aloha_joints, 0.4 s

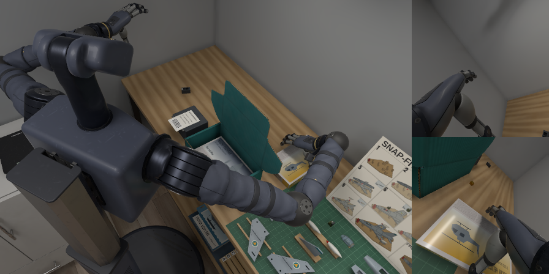R joints 31 53 -23 66 91 -77 -74, 531 -438 860, 0 -1 -100, 46 89 -1, 96, tips 15 -36 106, 21 130 107, 4 130 108, -13 131 104, -30 123 86. L joints 59 75 -44 134 31 -55 61, 546 259 1219, 68 -9 -73, -72 10 -68, 96, tips 16 30 112, 21 -123 113, 4 -123 115, -13 -124 111, -29 -120 89. Torso joints 738. Base. Camera -260 -455 1837, 57 30 -76, 46 -89 -1
[1.027, 1.308, -0.765, 2.343, 0.541, -0.967, 1.069, 1.00, 0.016, 0.030, 0.112, 0.021, -0.123, 0.113, 0.004, -0.123, 0.115, -0.013, -0.124, 0.111, -0.029, -0.120, 0.089, 0.540, 0.926, -0.394, 1.147, 1.591, -1.344, -1.290, 1.00, 0.015, -0.036, 0.106, 0.021, 0.130, 0.107, 0.004, 0.130, 0.108, -0.013, 0.131, 0.104, -0.030, 0.123, 0.086, 0.738, 0.000, 0.000, 0.000]

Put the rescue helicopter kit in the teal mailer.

[1.027, 1.308, -0.765, 2.344, 0.540, -0.967, 1.069, 1.00, 0.016, 0.030, 0.112, 0.021, -0.122, 0.113, 0.004, -0.123, 0.115, -0.013, -0.124, 0.111, -0.029, -0.121, 0.089, 0.535, 0.903, -0.411, 1.118, 1.560, -1.320, -1.311, 1.00, 0.015, -0.037, 0.106, 0.021, 0.129, 0.108, 0.004, 0.130, 0.108, -0.012, 0.131, 0.104, -0.031, 0.125, 0.084, 0.738, 0.000, 0.000, 0.000]
